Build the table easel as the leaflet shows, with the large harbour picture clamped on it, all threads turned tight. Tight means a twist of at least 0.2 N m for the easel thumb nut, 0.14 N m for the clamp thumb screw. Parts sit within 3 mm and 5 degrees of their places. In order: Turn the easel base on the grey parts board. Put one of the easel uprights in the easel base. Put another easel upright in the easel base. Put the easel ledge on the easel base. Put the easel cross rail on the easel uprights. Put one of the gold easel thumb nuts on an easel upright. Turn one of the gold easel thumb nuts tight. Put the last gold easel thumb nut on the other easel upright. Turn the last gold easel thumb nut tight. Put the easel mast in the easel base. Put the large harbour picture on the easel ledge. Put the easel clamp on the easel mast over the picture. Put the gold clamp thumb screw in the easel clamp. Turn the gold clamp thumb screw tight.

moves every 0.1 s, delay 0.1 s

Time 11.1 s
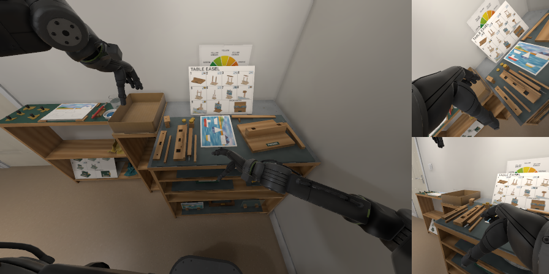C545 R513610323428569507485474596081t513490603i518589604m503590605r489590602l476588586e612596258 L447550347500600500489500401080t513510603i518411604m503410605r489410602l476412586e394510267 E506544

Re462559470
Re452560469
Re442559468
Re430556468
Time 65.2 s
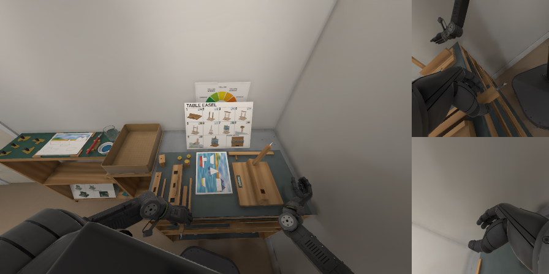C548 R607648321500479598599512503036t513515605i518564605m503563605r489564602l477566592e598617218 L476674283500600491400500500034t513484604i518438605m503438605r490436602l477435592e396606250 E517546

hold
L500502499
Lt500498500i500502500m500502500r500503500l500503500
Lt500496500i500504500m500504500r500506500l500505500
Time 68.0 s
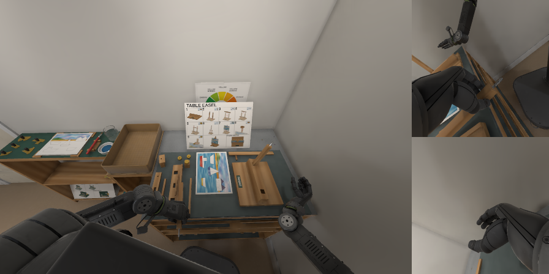C548 R607648321500479598599512503036t513515605i518564605m503563605r489564602l477566592e598617218 L476659283500600492400500500014t514476604i518449606m503449605r489450602l477454591e391600252 E517546

L500499499
L502498499499499500500
L514490502497495499500
L528481505495490497500
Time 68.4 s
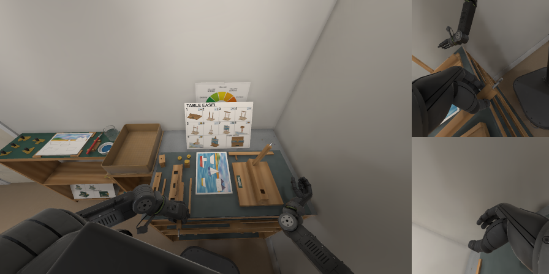C548 R608648321500479598599512503036t513515605i518564605m503563605r489564602l477566592e598617218 L476659283500600491400500499015t513476604i518449606m503449605r489450602l477454591e392601252 E517546

L544471509492485495500e533536501
L555465512490481494500
L561460513488479493500
L563458514488477493500e551538522
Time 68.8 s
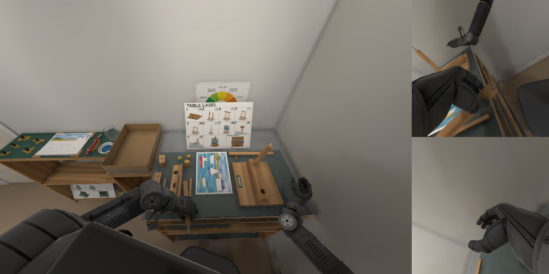C548 R608648321500479598599512503036t513515605i518564605m503563605r489564602l477566592e598617218 L489651286507598483401504483015t513476604i518449606m503449605r489450602l477454591e403613253 E517546

L564458513488477493500e547528535
L564458513488477493500e544520545
L564458513488477492500e544514550
L563458513488477492500e547509552
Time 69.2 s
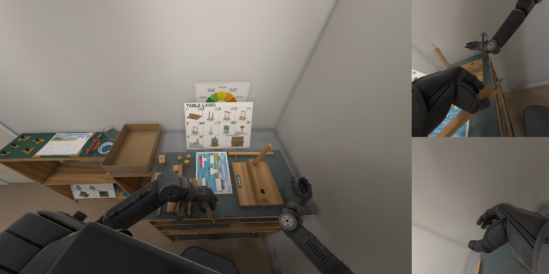C548 R607648321500479598599513502036t513515605i518564605m503563605r489564602l477566592e598617218 L510638290519594473409506459015t513476604i518449606m503449605r489450602l477454591e418621264 E517546

L563458513488478492500e550505552
L563458512488478492500e552500551
L562459512488477491500e553495549
L561461513489477491500e552490547
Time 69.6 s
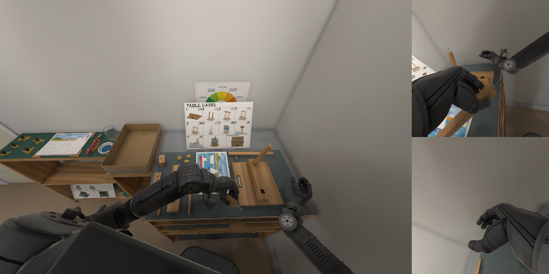C548 R607648321500479598599513502036t513515605i518564605m503563605r489564602l477566592e598617218 L530625294533589467422506438015t513476604i518449606m503449605r489450602l477454591e434622280 E517546

L558465513489477489500e547486542
L555469514490478488500e543485535
L550475514490478486500e539492519
L545480515491479485500i499513494m501505498e535496507
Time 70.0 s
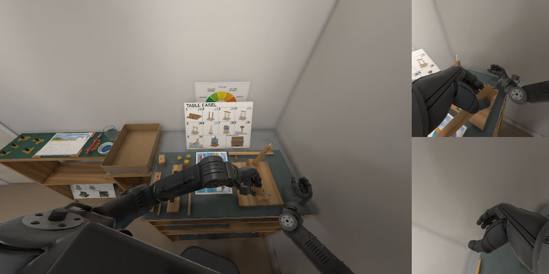C548 R607648321500479598599513502036t513515605i518564605m503563605r489564602l477566592e597617218 L549614298550580467440504420015t513476604i518449606m503449605r489450602l477454591e448618291 E517546

L540487515493480483500e527499501
L535492515494480482500e519500498
L529498515496481481500e514507489
L525502515496481480500e513514477
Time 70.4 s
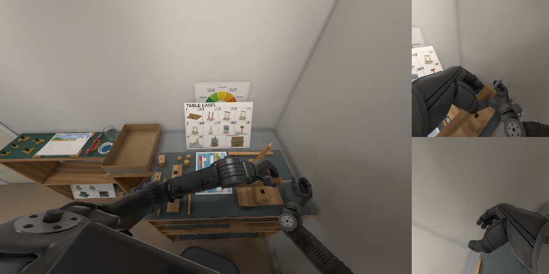C548 R607648321500479598599513503036t513515605i518564605m503563605r489564602l477566592e597617218 L562610303569567473459506409015t513477604i518449605m504449605r489450602l477454591e456618291 E517546

L522507515497482479500
L520509515498482479500
L520510515498482478500
L519511514498482479500
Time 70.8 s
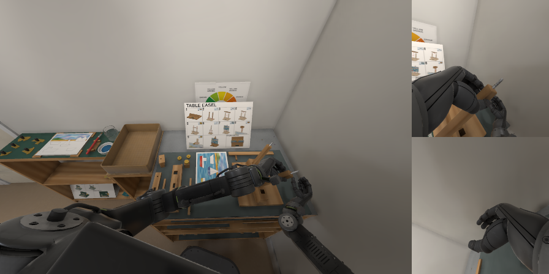C548 R607648321500479598599513503036t513515605i518564605m503563605r489564602l477566592e597617218 L571610308586549486479509403015t513477604i518449605m504449605r489450602l477454591e460624280 E517546

L517512514498483480500e523513455
L514515512499485483500e520508463
L508520508500489487500e511505476
L503524504500492491500e503503486
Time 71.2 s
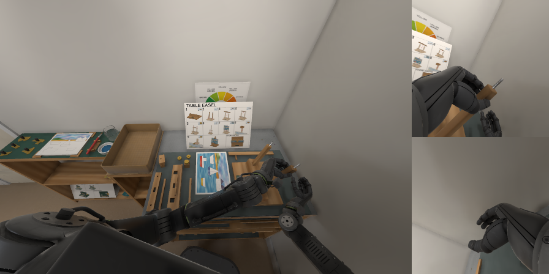C548 R607648321500479598599513503036t513515605i518564605m503563605r489564602l477566592e597617218 L577613313595530501498509400015t513477604i518449605m504449605r489450602l477454591e466627269 E517546

L499521501e499503493
Le499501497
hold
hold
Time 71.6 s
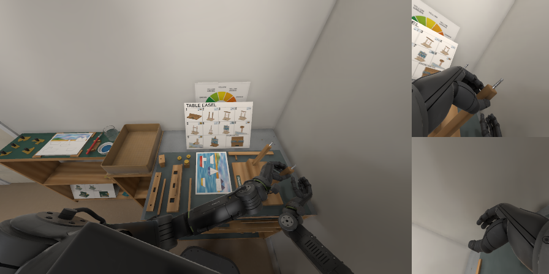C548 R607648321500479598599513503036t513515605i518564605m503563605r489564602l477566592e597617218 L578618314597525506504509400015t513477604i518449605m504449605r489450602l477454591e466628267 E517546

hold
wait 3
L498499500
L497499500
hold
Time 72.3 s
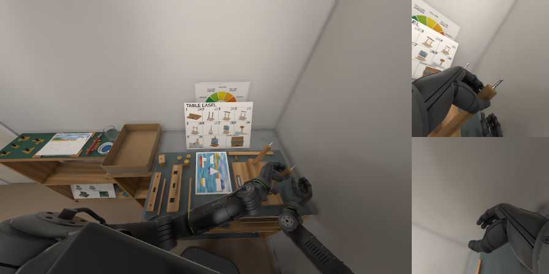C548 R607648321500479598599513503036t513515605i518564605m503563605r489564602l477566592e597617218 L577619314597525506504509400015t513477604i518449605m504449605r489450602l477454591e466628267 E517546

hold
hold
hold
L498500499498502501500
L498501499496503501500
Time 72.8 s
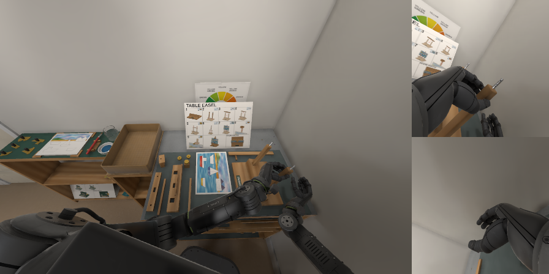C548 R607648321500479598599513503036t513515605i518564605m503563605r489564602l477566592e597617218 L577619314597525505503508400015t513477604i518449605m504449605r489450602l477454591e465628267 E517546

L497503500496503501500
L497505500
L497506500
L497507499
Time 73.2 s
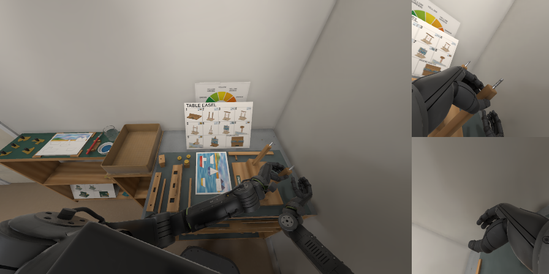C548 R607648321500479598599513503036t513515605i518564605m503563605r489564602l477566592e597617218 L577620314597526502501505400015t513477604i518449605m504449605r489450602l477454591e464628269 E517546

L497510499
L496513499
L495516499m500504499r501503499
L495518499
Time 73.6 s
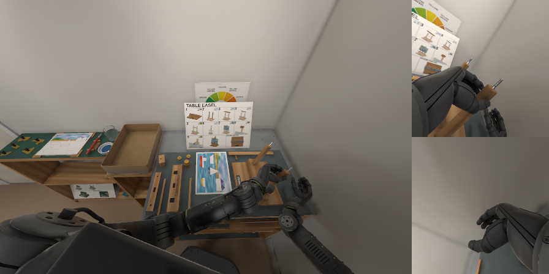C548 R607648321500479598599513503036t513515605i518564605m503563605r489564602l477566592e597617218 L576624314597526502501505400015t513477604i518449605m504449605r489450602l477454591e463628267 E517546

L494518499
L495517499
L496512499
L497507499
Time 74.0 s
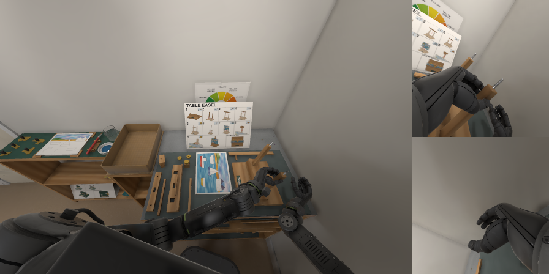C548 R607648321500479598599513503036t513515605i518564605m503563605r489564602l477566592e597617218 L575630314597526502501505400015t513477604i518449605m504449605r490450602l477454591e463629264 E517546

hold
hold
hold
R497499483 Lt500489497i499507498m500502499r500501500
R495499467 Lt499500500i500501500m500501500r500501500
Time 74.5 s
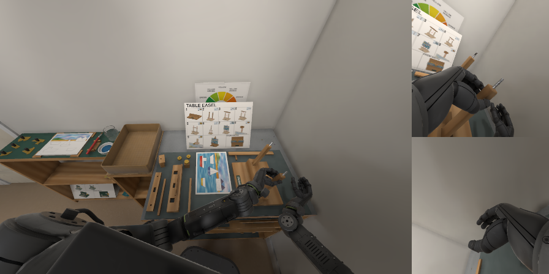C548 R607648321500479598599513503036t513515605i518564605m503563605r489564602l477566592e597617218 L575630314597526502501505400015t513477604i518449605m504449605r490450602l477454591e463629264 E517546

R494499456 Lt500501500i500499500m500499500r500499500l500499500
R494499457 L496500498t500501500i500498500m500498500r500498500l500498500
R495499469 L485496499t500501500i500498500m500497500r500497500l500497500
L473494499501501500500t500499500i500500499m500499500r500499500l500499500
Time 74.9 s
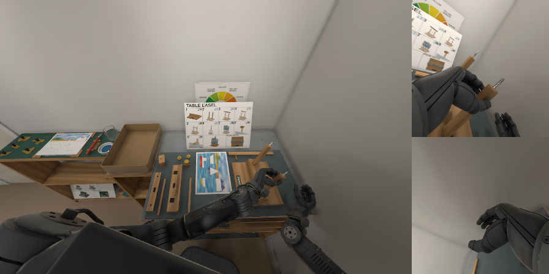C548 R606648309500480598599513503036t513515605i518564605m503563605r489564602l477566592e600614208 L574630314597526502501505400019t514479605i518447605m504447605r490448602l477452591e462629264 E517546

R498499493 L464495498504504500500t500505500i500495500m500494500r500493500l500493500e460500510
L463499495509508499500t499509499i500489500m500489500r500490500l499483501
L467504493514513499500t499514500i500483501m500484500r500485500l498480501
L472509491518515499500t499516500i500482500m500482500r500482500l499479499
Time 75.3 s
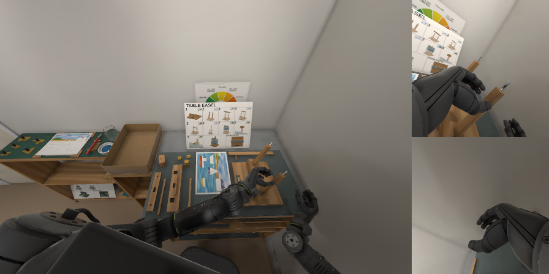C548 R605648306500479598599512503036t513515605i518564605m503563605r489564602l477566592e600614207 L564629314597526499496510401033t513485604i518439605m504439605r490440602l477440592e449629267 E517546

L475512490520517499500t500515500i500483500m500483500r500484500l500485498
L476513490521517499500r500487500l501491498
L476514490521518499500l501496499
L476514490521518499500l500496499
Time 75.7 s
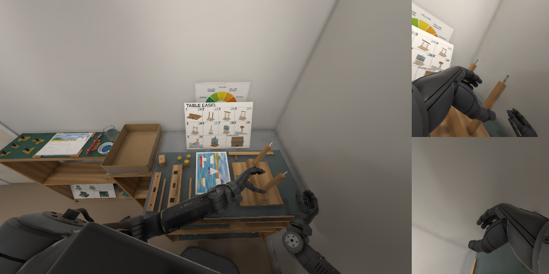C548 R605648306500479598599513503036t513515605i518564605m503563605r489564602l477566592e600614207 L557633311596527488479531407068t513501605i518420605m504420605r490420602l477422590e441628266 E517546

L477514490520518498500l500497499
L477514490520518498500
L477513490520518498500
L477513490521517499500
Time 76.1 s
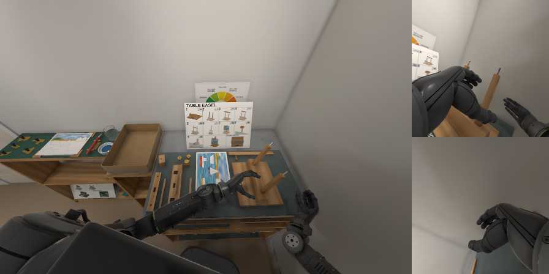C548 R606648306500479598599512503036t513515605i518564605m503563605r489564602l477566592e600614207 L550637308593529476464550422070t513502604i518420605m504419605r490419602l477419589e437628265 E517546

L477513490521517499500
L477513490521517499500
L477513490520518499500
L477513490520518499500
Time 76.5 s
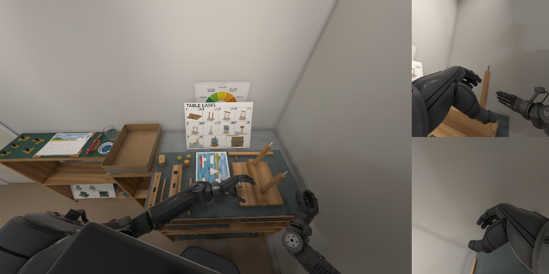C548 R606648306500479598599513503036t513515605i518564605m503563605r489564602l477566592e600614207 L543642304588535466452566443070t513502604i518420605m504419605r490419602l477418589e434627267 E517546

L478513490520518499500e496496513
L478513490521518499500
L478512490521518499500
L478512490521518499500
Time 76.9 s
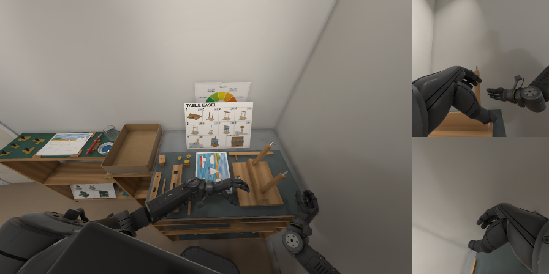C548 R606648306500479598599513503036t513515605i518564605m503563605r489564602l477566592e600614207 L536646301581542459444577468070t513502604i518420605m504419605r490419602l477418589e433626270 E517546

L478512490520518499500
L478512490520518499500
L478512490521518499500
L478512489521518499500
